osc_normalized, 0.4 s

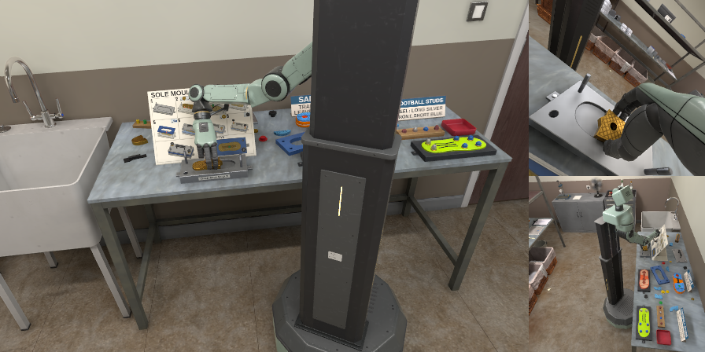R -14 550 51, -2 0 -100, -85 -53 2, 52, tips 20 20 149, 31 92 150, 8 90 150, -14 51 67. Base. Camera -1052 -175 825, 74 36 -57, 41 -91 -4

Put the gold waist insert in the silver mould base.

[0.000, 0.004, -0.010, 0.000, 0.000, 0.000, 0.07, -0.012, -0.200, 0.043, 0.007, 0.110, 0.019, 0.007, 0.102, 0.027, 0.000, 0.000, 0.000, 0.000, 0.000, 0.000]
